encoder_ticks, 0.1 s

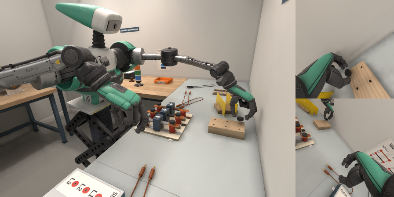R joints 116 92 -93 122 89 -66 12, 462 -325 989, -1 0 -100, 94 34 -1, 32, tips 15 23 124, 24 71 125, 7 71 126, -10 40 66, -22 39 59. L joints 99 15 -98 48 71 -53 42, 745 96 876, 1 0 -100, -100 1 -1, 32, tips 15 -24 125, 23 -70 125, 6 -70 125, -10 -40 66, -22 -39 59. Torso joints 201. Base. Camera 701 -630 1216, -47 81 -36, 88 48 -6
3373,3094,987,3438,3066,1302,2186,32,15,23,124,24,71,125,7,71,126,-10,40,66,-22,39,59,3178,2215,935,2597,2851,1443,2525,32,15,-24,125,23,-70,125,6,-70,125,-10,-40,66,-22,-39,59,201,0,0,2048

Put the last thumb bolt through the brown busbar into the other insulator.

3373,3095,987,3438,3066,1302,2186,32,15,23,124,24,71,125,7,71,126,-10,40,66,-21,39,59,3163,2214,937,2591,2847,1454,2526,31,15,-24,125,23,-70,126,6,-70,125,-10,-40,66,-21,-39,59,201,0,0,2048
